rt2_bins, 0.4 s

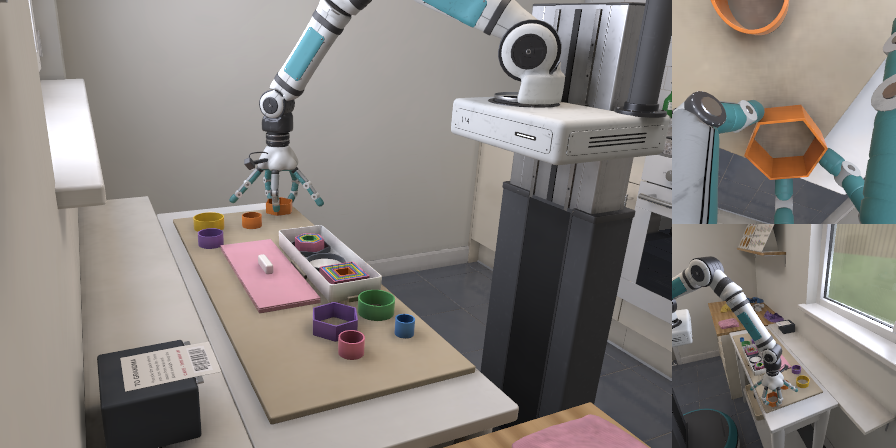R 466 -406 44, -1 0 -100, -47 -88 0, 67, tips 0 -41 147, 111 -36 131, 24 33 147, -25 34 147, -110 -36 132. Base. Camera 931 947 496, -40 -85 -34, -91 41 2

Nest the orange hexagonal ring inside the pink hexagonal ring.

0 130 157 172 128 128 142 152 128 129 127 127 129 129 128 128 128 128 128 128 127 128 128 128 128 128
